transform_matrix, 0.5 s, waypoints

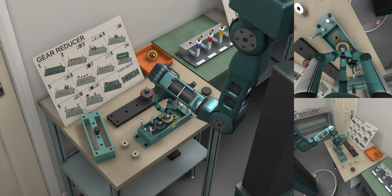R 395 40 94, 0 0 -100, -52 85 0, 12, tips 0 -14 152, 12 7 152, -13 8 152. Base. Camera -499 666 1243, 61 -36 -71, -53 -85 -1
matrix: -0.855 -0.519 0.002 0.395 -0.519 0.855 0.004 0.040 -0.003 0.003 -1.000 0.094; gripper: 0.012; thumb: 0.000 -0.014 0.152; index: 0.012 0.007 0.152; middle: -0.013 0.008 0.152
base: 0.000 0.000 0.000

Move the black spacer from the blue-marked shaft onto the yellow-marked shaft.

matrix: -0.861 -0.509 0.003 0.395 -0.509 0.861 0.003 0.038 -0.004 0.001 -1.000 0.092; gripper: 0.000; thumb: 0.000 -0.002 0.146; index: -0.004 -0.002 0.142; middle: 0.002 -0.001 0.143
